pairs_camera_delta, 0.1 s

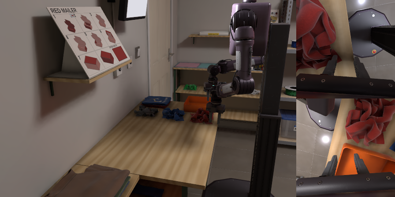R 450 3 1919, 2 95 31, -100 4 -6, 42. L 434 150 1777, 0 95 32, 84 17 -52, 42. Base. Camera 1512, -2 -95 -32

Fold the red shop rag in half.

R: position x=+0 y=+0 z=+0 | L: position x=-10 y=-1 z=+6 rotation rx=+0.1 ry=+0.0 rz=+0.0 | base forward=+0 left=+0 turn_left=+0.0
